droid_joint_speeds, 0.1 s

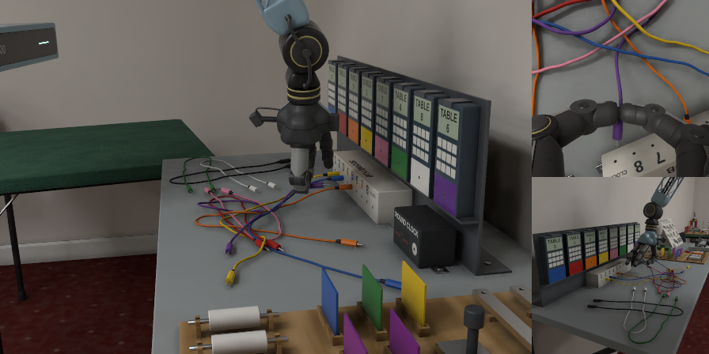R joints 24 58 23 100 -19 27 -72, 725 -23 66, 1 19 -98, 20 96 19, 0, tips 0 -13 158, 30 109 169, 0 9 160, -30 109 169. Torso joints 627. Base. Camera 704 -1193 411, -5 96 -27, 100 4 -3

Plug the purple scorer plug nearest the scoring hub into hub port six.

[-0.02, 0.37, 0.37, -0.47, -0.16, 0.63, -0.80, 1.00, 0.000, 0.000, 0.000, 0.000, 0.000, 0.000, 0.000, -0.010, -0.005, 0.000, 0.000, 0.000, -0.004, 0.000, 0.000, 0.00]
